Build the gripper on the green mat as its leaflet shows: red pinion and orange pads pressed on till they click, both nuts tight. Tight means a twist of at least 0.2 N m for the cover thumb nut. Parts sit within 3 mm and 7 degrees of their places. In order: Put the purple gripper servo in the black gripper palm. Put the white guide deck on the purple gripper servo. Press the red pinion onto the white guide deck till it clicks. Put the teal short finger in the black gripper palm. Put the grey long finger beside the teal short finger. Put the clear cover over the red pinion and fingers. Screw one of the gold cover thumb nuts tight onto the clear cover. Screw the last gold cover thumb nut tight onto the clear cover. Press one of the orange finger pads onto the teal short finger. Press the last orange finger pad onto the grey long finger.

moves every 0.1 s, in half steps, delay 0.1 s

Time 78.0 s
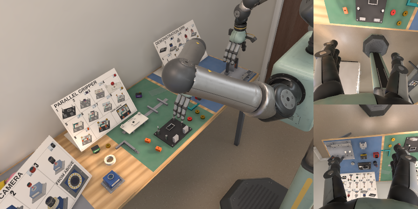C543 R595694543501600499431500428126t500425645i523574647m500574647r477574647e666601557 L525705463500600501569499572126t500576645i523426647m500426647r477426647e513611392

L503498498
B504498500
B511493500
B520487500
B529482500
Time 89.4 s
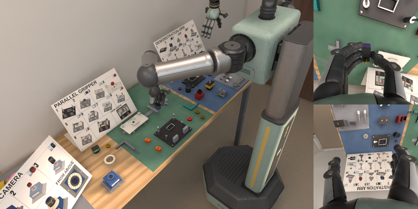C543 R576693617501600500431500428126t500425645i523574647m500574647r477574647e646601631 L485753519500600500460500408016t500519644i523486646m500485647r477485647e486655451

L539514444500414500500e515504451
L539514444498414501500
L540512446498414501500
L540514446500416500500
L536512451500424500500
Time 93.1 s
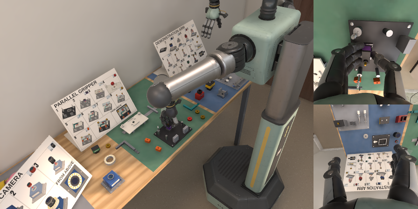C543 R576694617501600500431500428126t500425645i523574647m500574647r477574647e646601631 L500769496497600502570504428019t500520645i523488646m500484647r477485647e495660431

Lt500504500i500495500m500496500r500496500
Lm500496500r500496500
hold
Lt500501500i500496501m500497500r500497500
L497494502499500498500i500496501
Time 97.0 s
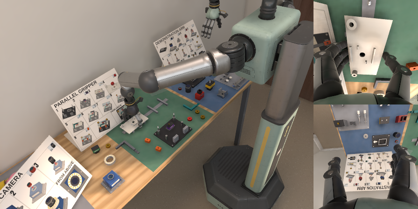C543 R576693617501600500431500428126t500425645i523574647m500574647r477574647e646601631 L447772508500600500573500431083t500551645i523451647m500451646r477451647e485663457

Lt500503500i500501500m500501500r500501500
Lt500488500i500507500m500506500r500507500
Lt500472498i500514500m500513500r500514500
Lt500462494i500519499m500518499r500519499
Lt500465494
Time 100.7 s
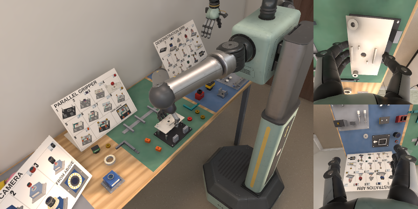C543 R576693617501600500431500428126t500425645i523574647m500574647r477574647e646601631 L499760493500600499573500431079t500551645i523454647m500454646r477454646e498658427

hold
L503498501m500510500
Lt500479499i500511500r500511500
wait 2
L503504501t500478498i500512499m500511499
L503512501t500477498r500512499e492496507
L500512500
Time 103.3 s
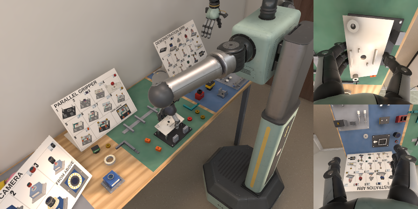C543 R576693617501600500431500428126t500425645i523574647m500574647r477574647e646601631 L499763493500600500573500431081t500553645i523455647m500455646r477455647e497658428

Lt500510500r500490500
Lt500506500
Lt500501500
Lt500497500
Lt500496500
L502496499
L502484499
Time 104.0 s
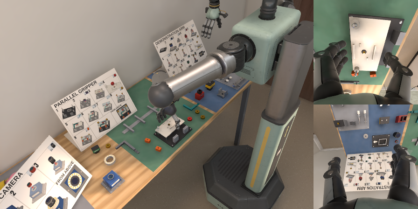C543 R576693617501600500431500428126t500425645i523574647m500574647r477574647e646601631 L499762493500600499573500431094t500558645i523445647m500446646r477445647e497658428

L503468501
L504458500
L503454498500498500500
L502454499
L502460499500500500500
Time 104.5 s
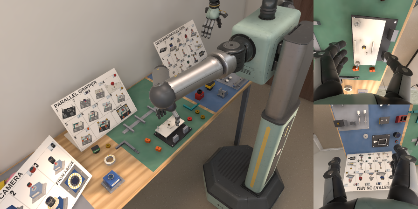C543 R576693617501600500431500428126t500425645i523574647m500574647r477574647e646601631 L499753493500600500573500432094t500557645i523445647m500446646r477445647e499655425

L502474499
L502484499
hold
hold
L504498500
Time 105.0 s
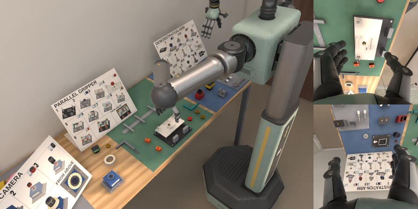C543 R576693617501600500431500428126t500425645i523574647m500574647r477574647e646601631 L499748493500600500573500432094t500557645i523445647m500446646r477445647e500655424

hold
hold
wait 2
L514504512500506500500
L527508526500516500500t500499500i500501500m500502500r500501500
L543516544500526500500t500495500i500505500m500506500r500505500
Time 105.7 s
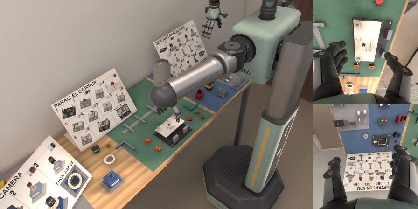C543 R576693617501600500431500428126t500425645i523574647m500574647r477574647e646601631 L502749495500600500569500428093t500557645i523445647m500446646r477445647e497655427

L558522561501534502500t500492500i500508500m500509500r500508500
L570524570501540502500t500489500i500511500m500511500r500510500e449510605
L572524573500542500500t500491500i500511500m500511500r500511500
L572526573500542500500t500493500i500512500m500512500r500511500
L574528572502542499500t500494500i500512500m500512500r500512500e473510638
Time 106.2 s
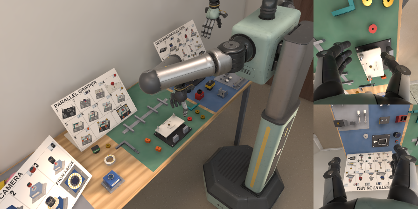C543 R576694617501600500431500428126t500425645i523574647m500574647r477574647e646601631 L520756515499600500538500407068t500546645i523460647m500460646r477459647e485659457

L569524568502542499500t500494500i500512500m500512500r500512500e486504637
L561522563500538500500t500492500i500506500m500505500r500511500e497514623
L551518551500530500500t500491500i500505500m500505500r500505500e507522596
L539514537502522499500t500489500i500504500r500504500e510518567
L525508522502514499500t500497500i500503500m500502500
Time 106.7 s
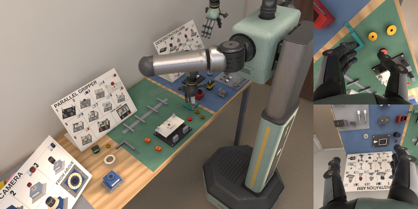C543 R576694617501600500431500428126t500425645i523574647m500574647r477574647e646601631 L535762531500600500507500400047t500536645i523471647m500471646r477471647e484663487

L511502510500508500500t500487497i500509498m500508499r500509498
L505500504t500498500i500501500m500501500r500501500
Lt500498500i500501500m500501500r500500499
Lt500500501i500497501m500498501r500497501
hold
Lm500499500
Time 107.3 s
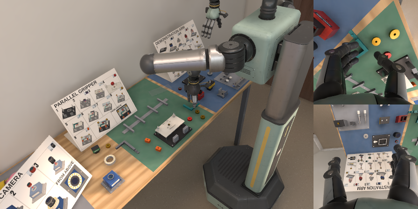C543 R576693617501600500431500428126t500425645i523574647m500574647r477574647e646601631 L537763532500600500503500400038t500529645i523473647m500473647r477473647e485664490

hold
L501498497
L500500496
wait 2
L502498499
hold
B498504500
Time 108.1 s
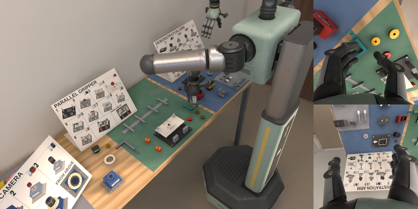C543 R576693617501600500431500428126t500425645i523574647m500574647r477574647e646601631 L537763532500600500503500400038t500529645i523473647m500473646r477473647e485664490

B494516500
B489530499
B485539499
B484540500
B487532500
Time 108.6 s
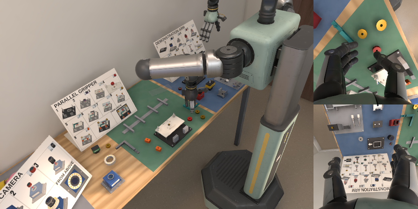C543 R569693601501600500431501428126t500425645i523574647m500574647r477574647e640601615 L530763516500600500503500400038t500529645i523473647m500473646r477473647e478664474

B493518499
hold
hold
hold
hold
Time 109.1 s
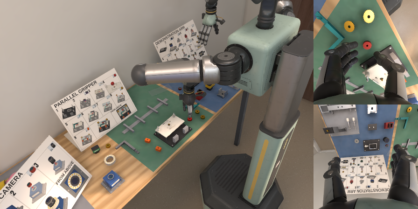C543 R568694599501600499430500428126t500425645i523574647m500574647r477574647e639601611 L529763514500600499503499400038t500529645i523473647m500473646r477473647e476664471

hold
hold
hold
hold
hold
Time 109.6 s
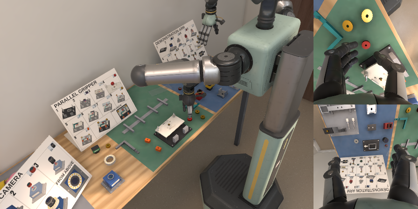C543 R568693597501600500431500428126t500425645i523574647m500574647r477574647e638601611 L528763512500600500503500400038t500529645i523473647m500473646r477473647e476664470

L502502499
L503516498
L505532497
L508542498
L506542499
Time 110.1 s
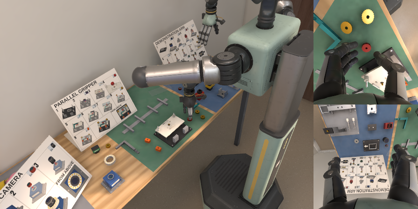C543 R568693597501600500431500428126t500425645i523574647m500574647r477574647e638601611 L529768512500600500503500400038t500529645i523473647m500473646r477473647e477666471

L504532500
L502518499
hold
Lr500499500
hold
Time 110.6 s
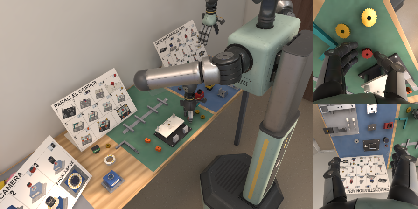C543 R568693597501600500431500428126t500425645i523574647m500574647r477574647e638601611 L529774512500600500503500400038t500529645i523473647m500473646r477473647e478671471

Lt500498500i500502500m500501500r500502500
Lt500495500i500505500m500505500r500505500
Lt500495500
Lt500495500i500505500m500505500r500505500
Lt500496499i500502500m500501500r500502500
Lt500487496i500507498m500506498r500507498
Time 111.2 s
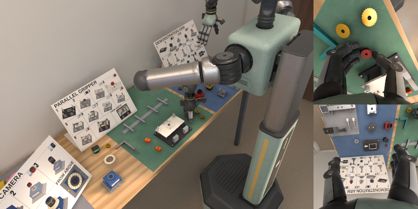C543 R568694597501600499431500428126t500425645i523574647m500574647r477574647e638601611 L529774513500600500503500400028t500524645i523477647m500478646r477478647e478671471

Lt500479492i500511497m500511497r500511497
Lt500482493m500510497
Lt500490497i500505499m500509498r500504499
Lt500496499i500499500m500508498r500499500
Lt500500501i500497502m500507499r500497502
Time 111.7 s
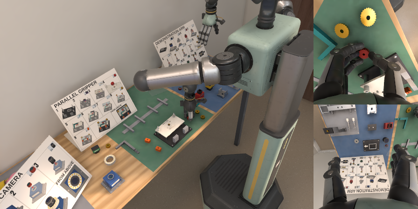C543 R568693597501600500431500428126t500425645i523574647m500574647r477574647e638601611 L529774512500600500503500400021t500516643i523487644m500477646r477487644e478671471

Lt500501501i500496502m500506499r500496502
Lt500501500i500496501r500496501
L502498499t500501500i500497501m500504500
L500480496500502500500t500501500i500497501m500503500r500497501
L493458492500508500500
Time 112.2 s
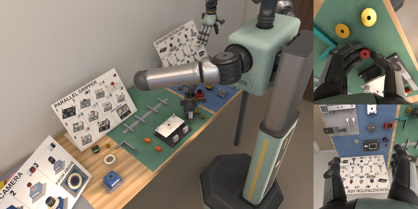C543 R568694597501600499431500428126t500425645i523574647m500574647r477574647e638601611 L529772512500600500502500400024t500520644i523482646m500479647r477483646e477670470

L471440483500522500500t500501500
L452432470500536500500i500499500r500499500e483440433
L435440462500548500500e487438412
L424452455499556498500
L423464453499558498500t500499500
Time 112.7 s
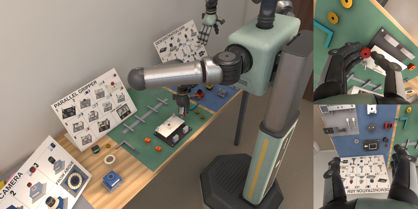C543 R568693597501600499431500428126t500425645i523574647m500574647r477574647e639601611 L515757504500600500466500406024t500521645i523481647m500479647r477481647e475656450

L427476455500556500500t500498500r500501500
L441490463498546501500i500501500
L456500473498534501500t500497499m500502499
L472504484500522500500
L488502491500512500500t500498500
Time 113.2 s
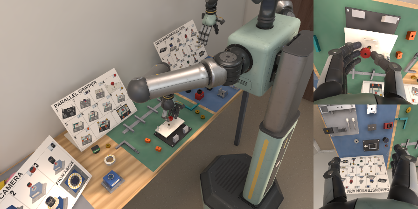C543 R568693597501600500431500428126t500425645i523574647m500574647r477574647e638601611 L500754495500600500435500424024t500521645i523481646m500479647r477482646e477654433

L497500495498506501500t500499500
hold
Lm500502500
hold
Li500499500
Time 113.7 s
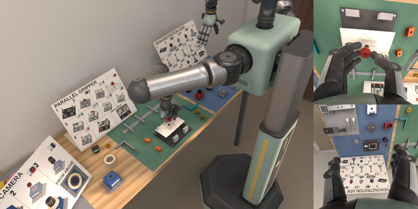C543 R568693597501600500431500428126t500425645i523574647m500574647r477574647e638601611 L499755494500600500432500427024t500521645i523481646m500479647r477482646e478654431

Lt500499500
hold
hold
L499512498502500499500
L497526495503500498500
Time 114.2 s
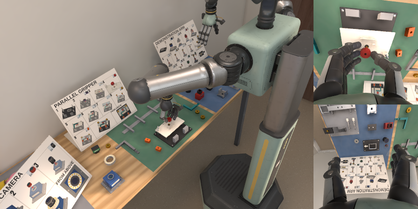C543 R568693597501600500431500428126t500425645i523574647m500574647r477574647e638601611 L499755494500600500432500427024t500521645i523481647m500479647r477482646e478654431

L499530494503500498500
L500526496
L501518497
L503510501503500501500
Lr500499500
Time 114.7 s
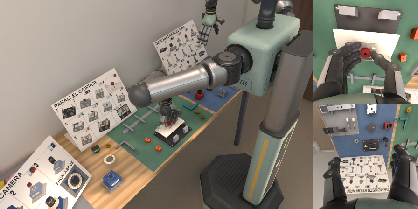C543 R568693597501600500431500428126t500425645i523574647m500574647r477574647e638601611 L498762494501600502432502427024t500521645i523481646m500479647r477482646e478657430

L502504499t500499500
hold
hold
Lt500499500m500501500r500499501
Lt500499500i500500501m500499500r500500501
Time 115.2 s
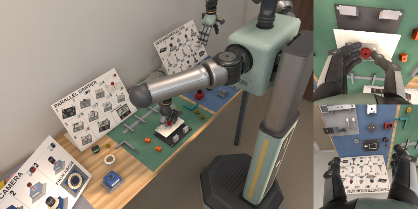C543 R568693597501600500431500428126t500425645i523574647m500574647r477574647e638601611 L498762494502600503432503427024t500521645i523481646m500479647r477483646e479657429

Lt500501500i500499500r500499500
Lm500499500
Lt500502500i500498500m500499500r500498500
L501502497t500502500i500497501m500498500r500497501
Lt500504500i500494501m500496500r500494501
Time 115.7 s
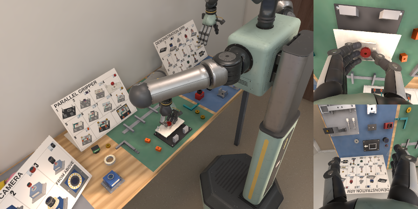C543 R568693597501600500431500428126t500425645i523574647m500574647r477574647e638601611 L498762494502600503432503427027t500523645i523481645m500478647r477483645e479657429

Li500493501m500497500r500493501
Li500493501r500493501
Li500494501
L503498501498500501500i500494501r500495501
L504490502497500502500
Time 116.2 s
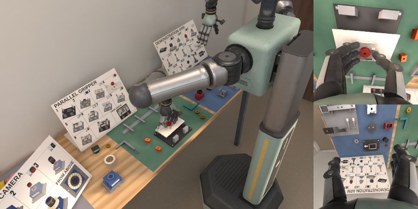C543 R568693597501600500431500428126t500425645i523574647m500574647r477574647e638601611 L498762493501600503432503427033t500526645i523477645m500475647r477478645e479657429

L504486502497500502500e493486520
L504486500i500502500r500500501e497486514
L504490500498500501500r500501500e498496508
Lm500501499r500501500
hold
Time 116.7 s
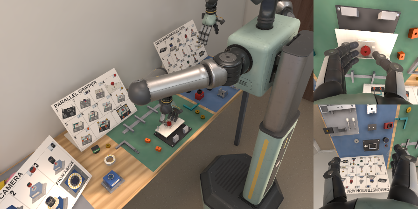C543 R568693597501600500431500428126t500425645i523574647m500574647r477574647e638601611 L498759494500600500432500427033t500526645i523475646m500475647r477475646e478655431

hold
Lt500495499i500502500m500504500r500503500
Lt500494499i500504500r500504500
Lm500504500r500504500
Lt500495500i500504501m500504500r500504500
Lt500495500i500504500m500504500r500504500
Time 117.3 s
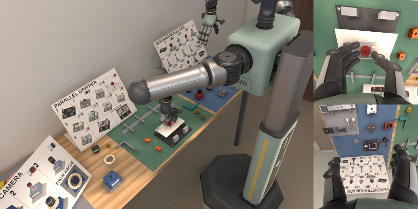C543 R568693597501600500431500428126t500425645i523574647m500574647r477574647e638601611 L498760494500600500432500427025t500522645i523478646m500479646r477479646e478655431

Li500504500m500504500r500504500
Lt500495500i500505500m500504500r500504500
Lt500495500i500504500m500504500r500504500
Li500504500m500504500r500504500
Lt500495500i500505500m500504500r500504500
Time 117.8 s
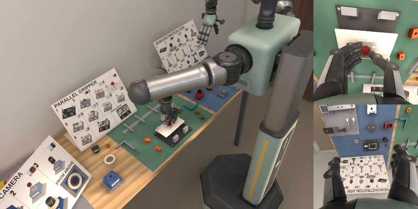C543 R568693597501600500431500428126t500425645i523574647m500574647r477574647e638601611 L498760494500600500432500427013t500515645i523484646m500485646r477484646e478655431

Lt500495500m500504500r500504500
Li500505500m500504500r500504500
Lt500495500i500505500m500505500r500505500
Lt500495500i500505500m500505500r500505500
Li500505500m500505500r500505500
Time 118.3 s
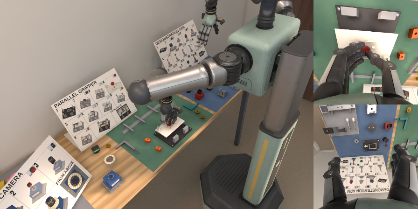C543 R568693597501600500431500428126t500425645i523574647m500574647r477574647e638601611 L498760494500600500432500427000t500509645i523491647m500491647r477491647e478655431

Lt500499500i500501500m500501500r500501500
L502504499t500496498i500502499m500503499r500501499
L502512499r500501499
L502518499t500485492i500507497m500509496r500507497
L502522499t500474484i500513494m500515493r500513494
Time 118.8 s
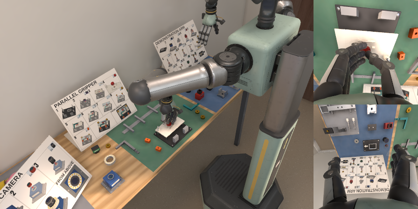C543 R568693597501600500431500428126t500425645i523574647m500574647r477574647e638601611 L498760494500600500432500427000t500507645i523494646m500492647r477494646e478656431

L502522499t500469479i500515492m500519491r500515492
Li500511494r500511494
Lt500474482i500505498r500505498
Li500501500m500520493r500501500
hold
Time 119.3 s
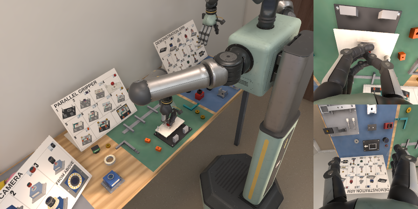C543 R568694597501600500431500428126t500425645i523574647m500574647r477574647e638601611 L498761494500600501432501427000t500501642i523510639m500491645r477510639e478656431

hold
L503502498
L504486500500504500500
L512476509500526500500
L519468516498550501500m500521491
L525468522498570501500t500492493i500493503m500518492r500493503
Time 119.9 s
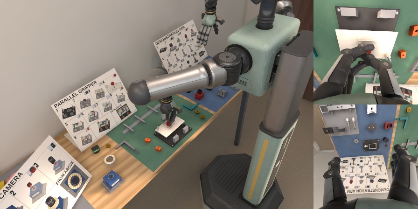C543 R567694597501600500431500428126t500425645i523574647m500574647r477574647e638601611 L499758495501600501426501433000t500494638i523510639m500486648r477510639e478655432

L530474526500586500500t500512503i500480507m500505497r500480507e489482544
L530484531500592500500t500525506i500475507m500496498r500478506e489484548
L528492532500594500500i500478505m500495498r500478505e491490555
L529496529500594500500t500519504i500486502r500485502e492496554
L530498531500594500500t500510501e494494552
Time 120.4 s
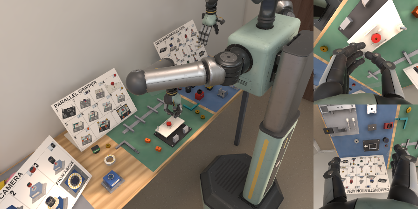C543 R568693597501600500431500428126t500425645i523574647m500574647r477574647e638601611 L507753503500600500401500516013t500514645i523485646m500483646r477486646e475651446

L530500531500594500500t500505499e496496556
L529502529500594500500t500503500e498498550
L531504528499594498500e500500554
L531508528499594498500e501502553
L530510531502594499500e504504554
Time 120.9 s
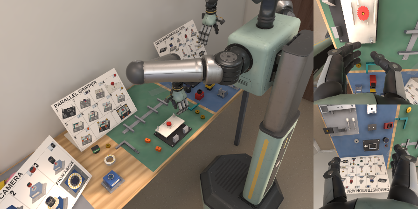C543 R568693597501600500431500428126t500425645i523574647m500574647r477574647e638601611 L515753512500600500452500587023t500521645i523480647m500481646r477480646e475651462

L529510529500594500500e506502557
L529508529500594500500e508498556
L529510529502592499500e509502550
L532510530502594499500e511502554
L529510529500594500500
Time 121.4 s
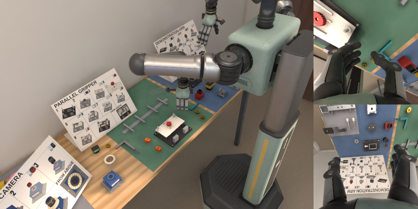C543 R568694597501600500431500428126t500425645i523574647m500574647r477574647e638601611 L523757520500600500538500592023t500522645i523480647m500481646r477480646e477651477

L528510527500594500500
L529510529500594500500
L529508529500594500500
L531508528500594500500e521496550
L529510529500594500500e524492551
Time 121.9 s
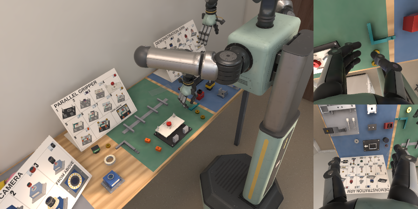C543 R568694597501600500431500428126t500425645i523574647m500574647r477574647e638601611 L531760529500600500596500527023t500522645i523480647m500481646r477480646e482651491

L529510529499594498500e524496548
L528508527499592498500e525492546
L525508527502584499500e525494541
L521508520502568499500
L515504514500550500500
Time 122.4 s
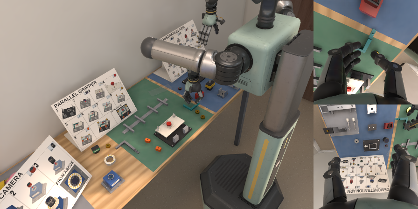C543 R568694597501600499431500428126t500425645i523574647m500574647r477574647e638601611 L538762536500600500587500451023t500522645i523480647m500481646r477480646e488649502

L509502507500532500500
L507500503500518500500
L503498501500508500500
hold
hold
